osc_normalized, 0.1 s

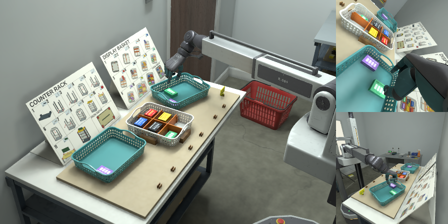R 845 -13 119, 13 0 -99, 17 99 2, 21, tips 14 20 122, 15 76 123, 6 36 87, -9 31 78, -19 32 70. Base. Camera -297 1367 1139, 54 -63 -56, -76 -65 1

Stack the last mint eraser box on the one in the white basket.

[0.020, -0.025, -0.003, -0.013, -0.004, 0.019, 0.54, 0.000, 0.000, 0.000, 0.000, 0.000, 0.000, 0.000, 0.000, 0.000, 0.000, 0.000, 0.000, 0.000, 0.000, 0.000, 0.000, 0.000, 0.000]
